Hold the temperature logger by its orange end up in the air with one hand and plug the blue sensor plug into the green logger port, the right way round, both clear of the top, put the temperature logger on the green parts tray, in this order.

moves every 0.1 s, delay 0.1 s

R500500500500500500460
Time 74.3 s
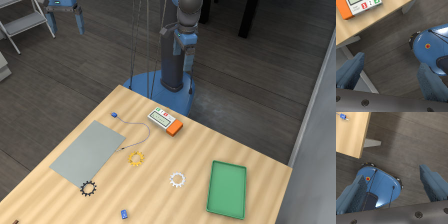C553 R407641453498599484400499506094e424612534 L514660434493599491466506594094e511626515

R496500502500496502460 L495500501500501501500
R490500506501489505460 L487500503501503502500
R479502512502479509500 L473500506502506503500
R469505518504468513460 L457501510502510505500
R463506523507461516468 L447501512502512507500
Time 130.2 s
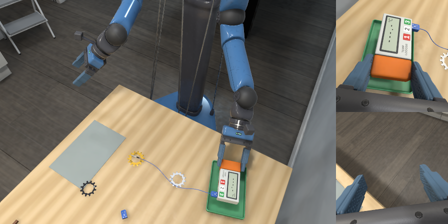C553 R412668423426564481476500597094e467626513 L552690338482565426403498523065e557626457

hold
hold
hold
hold
hold
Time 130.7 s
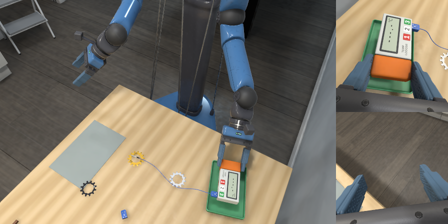C553 R412668423426564481476500597094e467626513 L552690338482565426403498523065e557626457

hold
hold
hold
hold
hold
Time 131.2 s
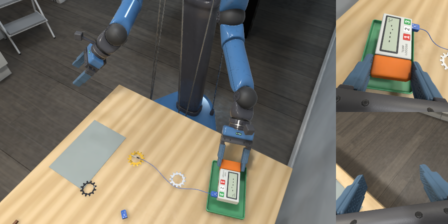C553 R412668423426564481476500597094e467626513 L552690338482565426403498523065e557626457

hold
hold
hold
hold
hold
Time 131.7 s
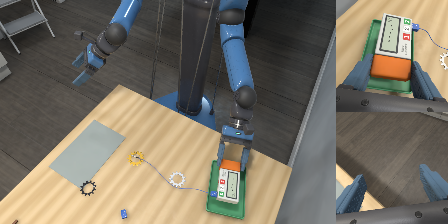C553 R412668423426564481476500597094e467626513 L552690338482565426403498523065e557626457

hold
hold
hold
hold
hold
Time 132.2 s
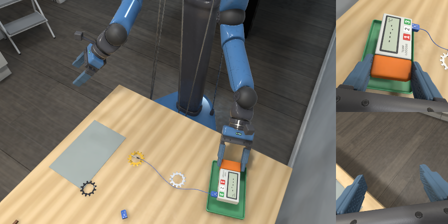C553 R412668423426564481476500597094e467626513 L552690338482565426403498523065e557626457

hold
hold
hold
hold
hold
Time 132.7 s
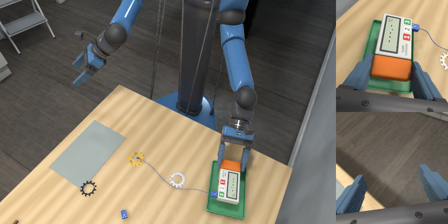C553 R412668423426564481476500597094e467626513 L552690338482565426403498523065e557626457

hold
hold
hold
hold
hold
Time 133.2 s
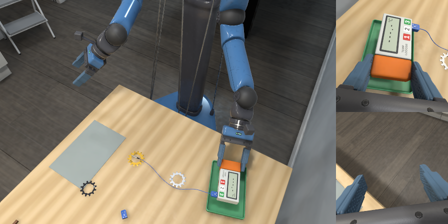C553 R412668423426564481476500597094e467626513 L552690338482565426403498523065e557626457

hold
hold
hold
hold
hold
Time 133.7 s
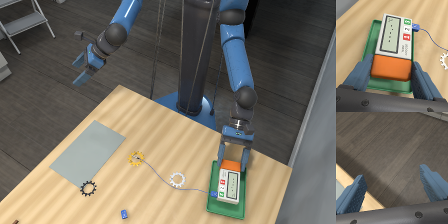C553 R412668423426564481476500597094e467626513 L552690338482565426403498523065e557626457

hold
hold
hold
hold
hold
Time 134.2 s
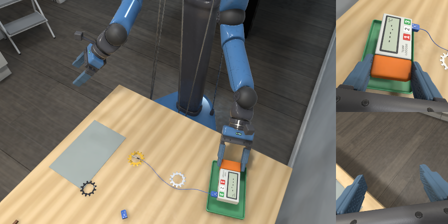C553 R412668423426564481476500597094e467626513 L552690338482565426403498523065e557626457

hold
hold
hold
hold
hold
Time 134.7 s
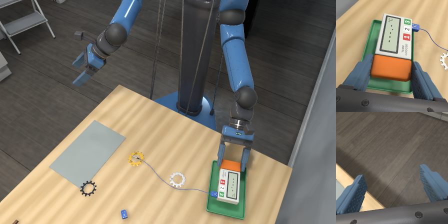C553 R412668423426564481476500597094e467626513 L552690338482565426403498523065e557626457

hold
hold
L501505499499500499500
L503513498
L503518497
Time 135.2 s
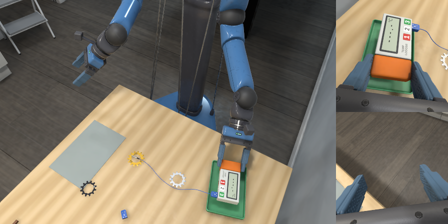C553 R412667423426564481476500597094e467626513 L552692338482565426403499523065e558626456

L503519498500501500500
L502514499
L500507500
hold
hold
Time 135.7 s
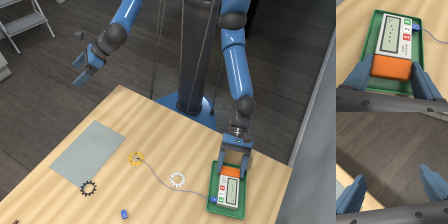C553 R412668423426564481476500597094e467626513 L553699337482565426403499523065e558626452

L500499501
hold
hold
hold
hold
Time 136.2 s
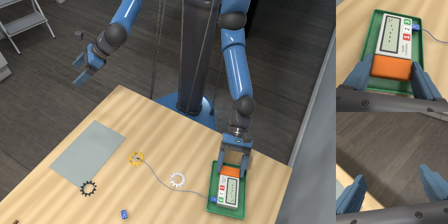C553 R412668423426564481476500597094e467626513 L553699337482565426403499523065e558626452

hold
hold
hold
L500500500500500500510
hold
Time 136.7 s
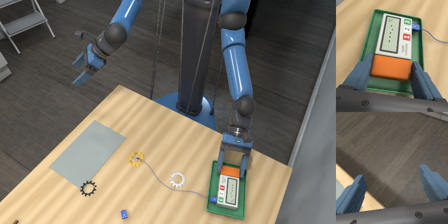C553 R412668423426564481476500597094e467626513 L553699337482565426403499523065e558626452

hold
hold
hold
hold
L500497500
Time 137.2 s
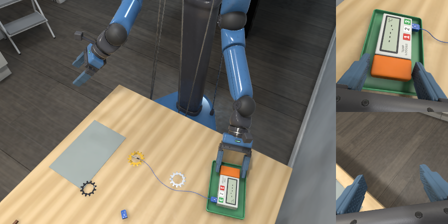C553 R412668423426564481476500597094e467626513 L553699337482565426403499523075e558626452

L500491500
L500481502
L501470504
L502463506500500500518
L502459509
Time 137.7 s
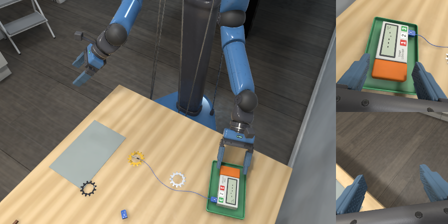C553 R412668423426564481476500597094e467626513 L554689338482565426403499523075e557626458

L502464509
L502475506
L501486503
L500495501
hold
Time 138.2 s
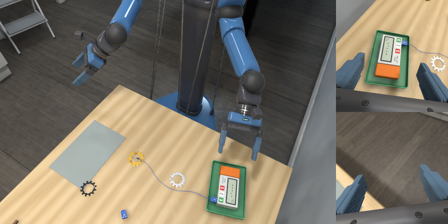C553 R412667423426564481476500597094e467626513 L555675342482565426403499523093e557625464

hold
hold
hold
hold
hold
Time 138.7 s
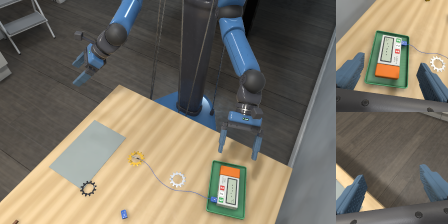C553 R412667423426564481476500597094e467626513 L554675342482565426403499523093e557625464

hold
hold
hold
hold
hold
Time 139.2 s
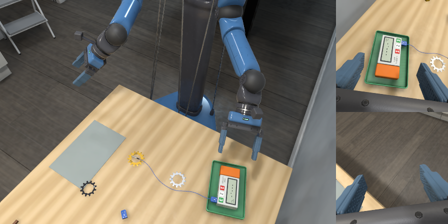C553 R412668423426564481476500597094e467626513 L554675342482565426403499523093e557625464

hold
hold
hold
hold
hold
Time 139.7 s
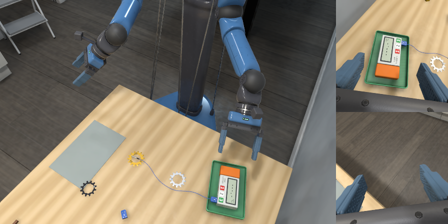C553 R412668423426564481476500597094e467626513 L554675342482565426403499523093e557625464

hold
hold
hold
hold
hold
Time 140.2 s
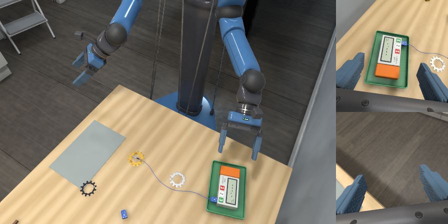C553 R412667423426564481476500597094e467626513 L554675342482565426403499523093e557625464

hold
hold
hold
hold
